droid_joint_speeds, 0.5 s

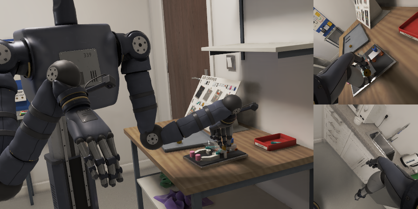R joints 27 13 -25 130 8 -115 30, 469 -133 262, 0 0 -100, 100 0 0, 96, tips 15 -12 123, 21 106 124, 4 106 125, -13 107 122, -28 104 102. L joints 9 -1 54 107 -49 -114 87, 208 531 68, 0 1 -100, 93 -37 0, 22, tips 15 -24 124, 24 -60 125, 7 -63 125, -10 -40 66, -21 -39 59. Torso joints 795. Base. Camera 1059 -403 524, -79 57 -20, 60 80 -9

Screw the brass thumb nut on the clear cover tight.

[0.00, 0.00, 0.00, 0.00, 0.00, 0.00, 0.00, 0.00, 0.000, 0.000, 0.000, 0.000, 0.000, 0.000, 0.000, 0.000, 0.000, 0.000, 0.000, 0.000, 0.000, 0.000, 0.000, -0.76, 0.02, -0.31, 0.49, 0.80, 0.62, -0.82, 0.97, 0.002, -0.039, -0.010, -0.004, 0.014, -0.007, -0.002, 0.015, -0.006, 0.000, -0.001, -0.005, 0.001, -0.001, -0.005, 0.001, 0.000, 0.000, 0.000]
